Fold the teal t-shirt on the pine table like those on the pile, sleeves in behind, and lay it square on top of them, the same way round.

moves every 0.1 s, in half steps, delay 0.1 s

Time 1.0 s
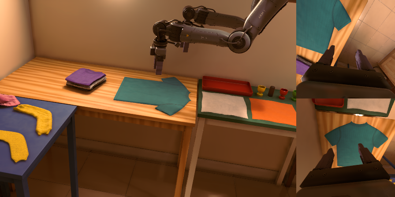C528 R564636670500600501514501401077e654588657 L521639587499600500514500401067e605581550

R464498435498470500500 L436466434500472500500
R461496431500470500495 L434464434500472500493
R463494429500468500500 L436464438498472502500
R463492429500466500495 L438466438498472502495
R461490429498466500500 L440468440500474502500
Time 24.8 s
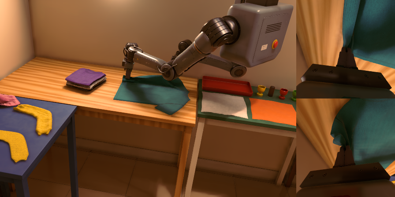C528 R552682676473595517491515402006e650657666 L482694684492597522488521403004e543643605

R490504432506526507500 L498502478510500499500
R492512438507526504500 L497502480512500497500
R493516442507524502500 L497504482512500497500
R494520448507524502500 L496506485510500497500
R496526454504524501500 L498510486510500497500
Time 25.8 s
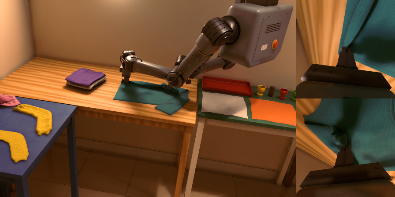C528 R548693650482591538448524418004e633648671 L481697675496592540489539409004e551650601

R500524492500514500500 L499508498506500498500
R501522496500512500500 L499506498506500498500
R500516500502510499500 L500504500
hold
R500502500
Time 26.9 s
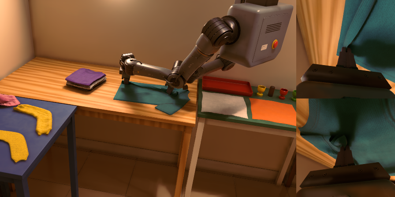C528 R548699648488591541439526425004e630648666 L481699675497590544489543410004e552651600

R501500512
R502500514500500500510 L500500500500502500510
R500500508 L499498498500502500509
R496498499500500500518 L498496494500500500518
R494498491 L498496492
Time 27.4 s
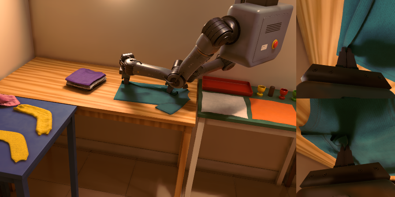C528 R548698651488591540439525425005e631648667 L481699674497590544488543411012e552651600

R494498491500500500521 L499496490500500500517
R494498491 L499496490
R494498493500500500509 L500496492500500500525
R494498493 L500496492
R494496491 L500496492
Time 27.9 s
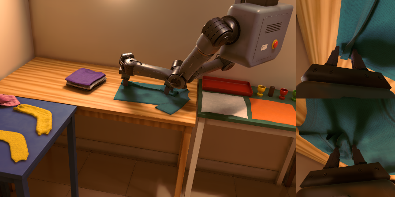C528 R547698649488591540439525425041e629648665 L480698672497590544488543411040e553651600

L498498494
hold
R500500500 L500500500
hold
hold
Le490500494
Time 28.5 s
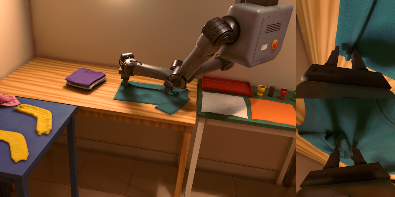C528 R546697648488591540439525425041e628647664 L480697671497590544489543411040e554651601

Le475498486
Le468494480
Le465492478
L500498500e463492477
Le462492475
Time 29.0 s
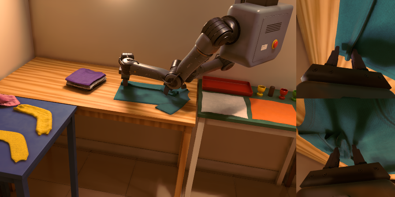C528 R546697648488591540439525425041e628647664 L480697671497590544489543410040e548650596

Le462490473
Le461488471
Le461486469
Le461482469
Le461480469
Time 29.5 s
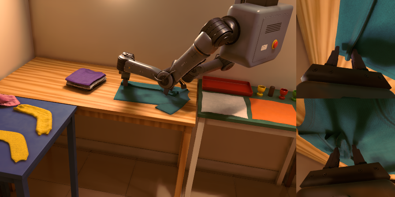C528 R546697648488591540439525425041e628647664 L480697671497590544489543410040e537647588

Le461480471
Le462478473
Le462474473
Le462472475
Le465472476
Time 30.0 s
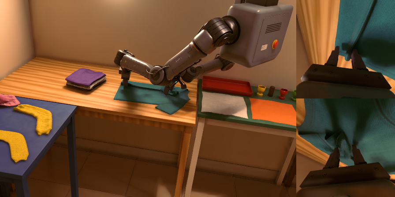C528 R546697648488591540439525425041e628647664 L480697671497590544489543410040e526641580

Le466470480
Le466468482
Re495496497 Le469466484
Le469464486
Le470462487
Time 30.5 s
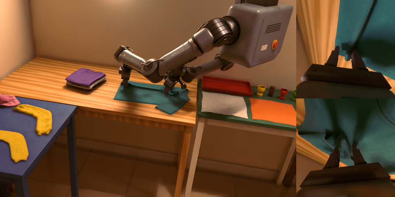C528 R546697648488591540439525425041e628647664 L480697671497590544489543410040e517633575

Le473462491
Le475462492
L501500496e481472491
L499500488
L499500482
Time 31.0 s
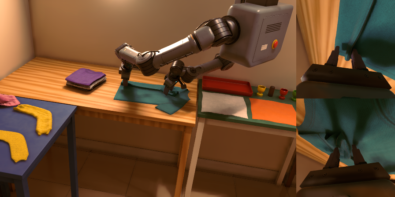C528 R546697648488591540439525425041e628647664 L480697670497590544489543411040e510623572

L498500476
L497498472
L494498469
L495496466498500501500
L493494465492500500500
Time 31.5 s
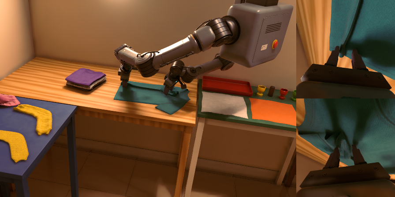C528 R546697648488591540439525425041e628647664 L479697663497590544489543411040e509623566

L493490465488500501500
L493486465488498503500
L493482467488500503500
L491480467486500504500e488476495
L492478471488500503500e486474495
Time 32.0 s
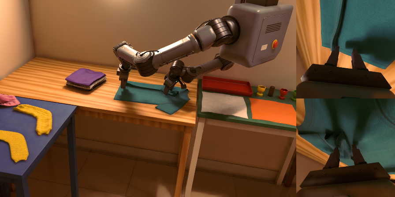C528 R546697648488591540439525425041e628647664 L478694654495594535488534407040e508619561

L493480475490500501500e491480496
L494484477492500500500
L495484483492500502500
L497490488
L499496496
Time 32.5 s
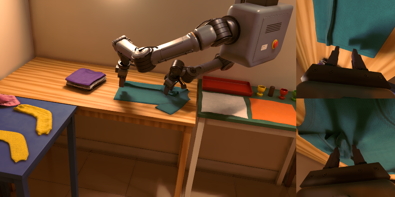C528 R546697648488591540439525425041e628647664 L476688647493596527488526404040e505614560

hold
hold
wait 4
L501500504
L504500522499500498500
L505500542
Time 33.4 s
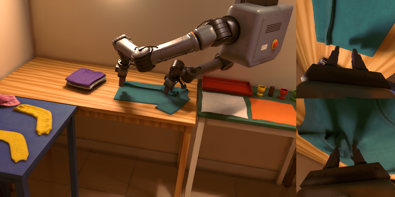C528 R546697648488591540439525425041e628647664 L476688647493596526488525404040e505614560

L508500560499500496500
L510500568499502496500
L511500572499502496500
L511502572499500496500
L511502570501500496500
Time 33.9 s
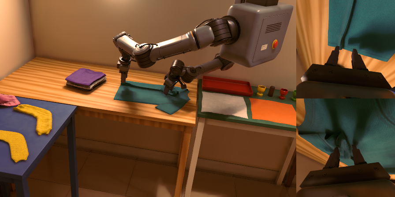C528 R546697648488591541439526425041e628647664 L478688662497597525488524404040e506615577

L510502561501502496500
L508504552499502496500
L506508544499500496500
L504524532
L503540520
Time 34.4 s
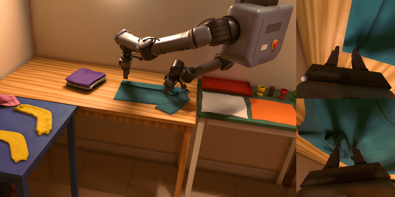C528 R546697648488591541439526425041e628647664 L480689679501597525488525404040e510613596

L502542506
L499532496
L497516488
L497506482
L499504480
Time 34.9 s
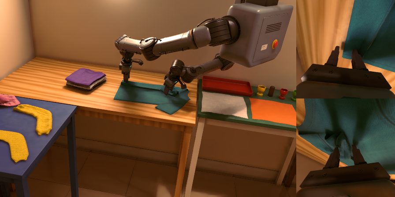C528 R546697648488591540439525425041e628647664 L480698680501597525488525404040e513615600

L498504478
L496502478
L496502478
L498504478
L499504480
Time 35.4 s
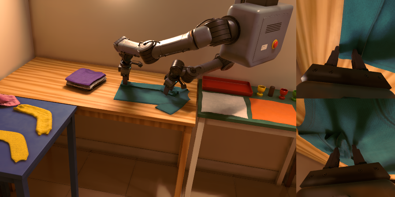C528 R546697648488591540439525425041e628647664 L480699674501597525488525404040e511617593

L497504482
L498504484
L499502488
L500500494
L498490494
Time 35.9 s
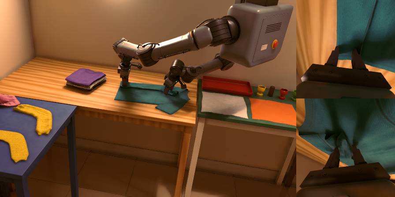C528 R546697648488591540439525425041e628647664 L479700670501597525488525404040e510618588

L498478492
L497470488
L498470484498500501500
L498474478494500502500e488484487
L497476468490500503500
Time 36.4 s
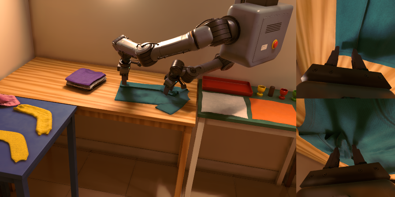C528 R546697648488591540439525425041e628647664 L479694667501597524488524404040e508617584

L497478457488500503500
L497480449486500502500e487480476
L497482443486500502500e481468470
L495484437488500503500e479464460
L497488428488500503500e481464453
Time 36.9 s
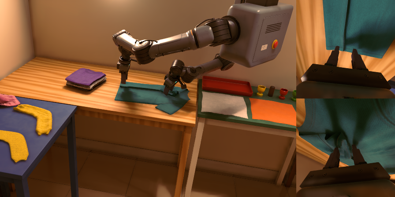C528 R546697648488591540439525425041e628647664 L478688655498599514488513402040e504611578

L499492426488500501500e484464455
L497494428490500501500e486464456
L497496435490500503500e489464459
L499498442492500502500e492468463
L500498454494500500500e495476472
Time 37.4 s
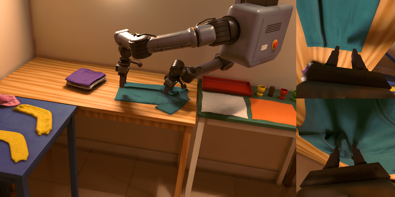C528 R546697648488591540439525425041e628647664 L477686635495600504488503401040e500601565

L500500475e497486488
L498500492e499498498
hold
hold
L501500502
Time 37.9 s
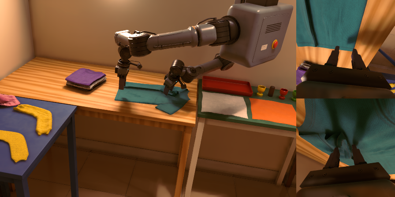C528 R546697648488591540439525425041e628647664 L477686628496600501488500401040e499598561

R501500504500502500500 L502498508 B499501502
R505500511 L504500515500502500500 B499502504
R509500516500502500500 L506500521500504500500 B498504506
R510500522500504500500 L506500531501504502500 B497505508
R511500528500506500500 L508500539501504502500 B496507511
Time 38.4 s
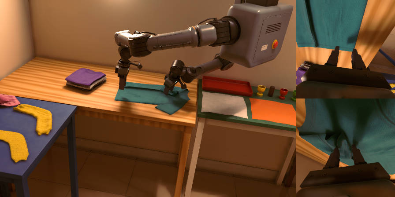C528 R546697648488591540439525425041e628647664 L477686629496600501487500401040e499598561

R515500533500506500500 L513500544500504500500 B495508513
R517500537500506500500 L515500552500506500500 B494509515
R520502543500506500500 L516500560500508500500 B494510517
R522500546500506500500 L518500564500508500500 B493512518
R523500551500508500500 L518498568500508500500 B493513519
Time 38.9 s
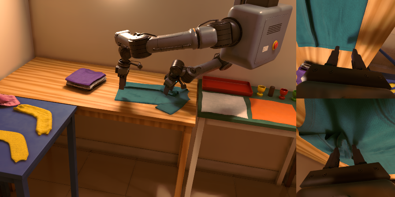C528 R546698648488591540439525425041e626648666 L477686629495600501487500401040e500600561

R524500552500510500500 L518500572500508500500 B493513520
R526500554500510500500 L519502576500508500500 B492513521
R527500556500508500500 L522500577500508500500e514494575 B491513522
R528500555500508500500 L523500576500508500500 B492513522
R527500555500508500500 L519500576500510500500 B492513522
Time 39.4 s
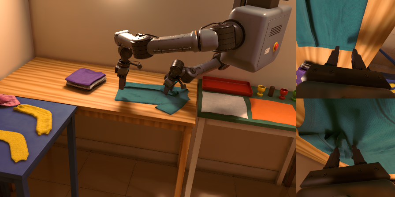C528 R546697648488591540439525425041e625648667 L477686629495600501487500401040e503600562

R524500556500508500500 L518498579500510500500 B492514522
R525500554500510500500e519494530 L520500573500508500500 B492513521
R523500548500508500500 L521502567500508500500 B493512519
R521500547500506500500 L518500565500508500500 B493511518
R520500545500506500500 L516498561500506502500 B494511517
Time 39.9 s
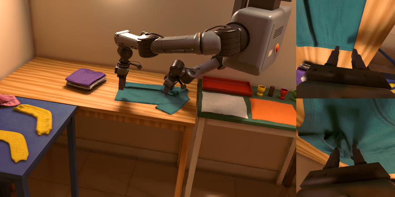C528 R545697647488591540439525425041e623647667 L477686628496600501487500401040e510599565

R519500540500508500500 L513500554500506502500 B494510515
R514500532500506500500 L511500546500506500500 B495508513
R514500528502504498500 L510500540 B496507511
R512500524502504498500 L508500532500502500500 B497505509
R506500516 L504498522500502500500 B498504507
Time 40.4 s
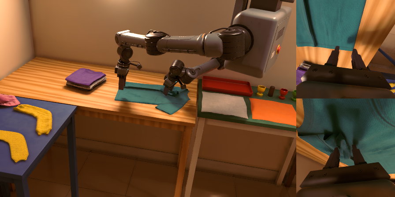C528 R546697647488591540439525425041e623647666 L477686628495600501487500401040e518598570

R504500508 L504500514500502500500 B499503504
R502500504
hold
hold
L500500500
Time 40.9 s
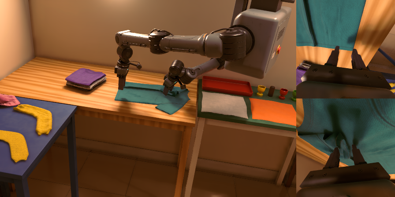C528 R545697647488591541439526425041e623647666 L476686628495600500487500401040e522597572

hold
hold
hold
R502484502
R502472504
R504478508494496498500
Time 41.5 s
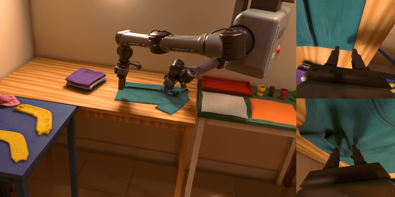C528 R546695647488591541439526425041e623646667 L476686628495600500488500401040e522597572

R504488508488492498500
R506496504e528520489
R502500502e528520487
R500502502500500500500e526518485
R500500500e524516485
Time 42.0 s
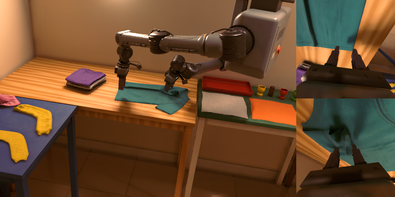C528 R546693648488593535442522422041e628649666 L476686628495600500488500401040e522597572

Re522516485
Re521516483
R500500500498498500494e523516481
R504498504490494498500e531524465
R510498512482488497481
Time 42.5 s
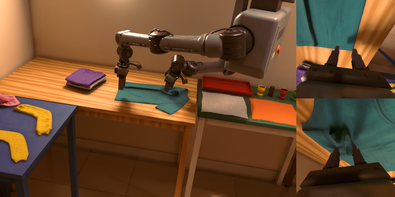C528 R546693649488593534443521420041e634653662 L476686628495600500488500401040e522597572

R516502516478486497500
R518502517478486495500
R510500510e515516458
R502500504498498500500e509508476
R500500502e507504482
